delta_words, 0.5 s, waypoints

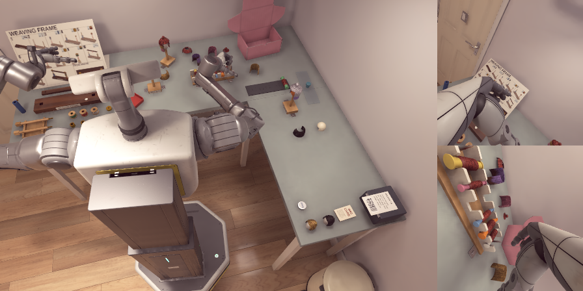R 64 1060 1150, 73 66 17, -19 -5 98, 62, tips 10 -3 134, 16 104 135, 7 47 80, -11 44 71. L -614 756 900, 56 43 71, 82 -14 -56, 104, tips 9 10 133, 25 -112 135, 6 -113 135, -11 -113 131. Base. Camera 1954, -1 85 53, 100 1 0

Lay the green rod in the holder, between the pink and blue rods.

R right 188 near 24 tipleft 1 close 1t500500500m500500500r500500499 L right 1 tipaway 0 B500500500
